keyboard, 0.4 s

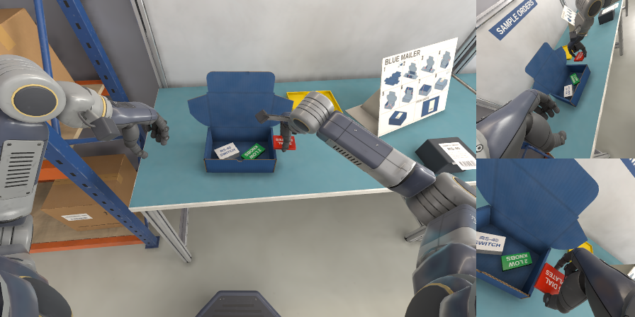R 146 498 465, 0 100 0, 5 0 100, 32, tips 15 15 124, 15 79 126, 6 45 63, -10 43 56, -22 42 51. L -197 366 323, 0 100 0, -57 0 -82, 36, tips 15 -21 124, 21 -73 125, 4 -72 125, -13 -73 121, -27 -74 109. Base. Head 0 52. Camera 1535, 0 79 62, 100 0 0

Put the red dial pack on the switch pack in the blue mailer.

R> a90 w17 q1 x15
